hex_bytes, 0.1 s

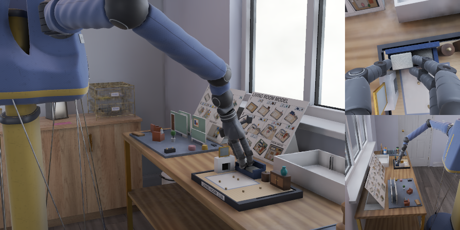R 256 434 1423, 31 93 18, 21 12 -97, 42, tips 0 -36 176, 15 31 177, -15 27 177. Base. Camera 508, 0 18 98, 100 2 0

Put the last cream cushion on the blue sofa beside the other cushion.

7FD800804800800800D23800800800800800800800800800800800800
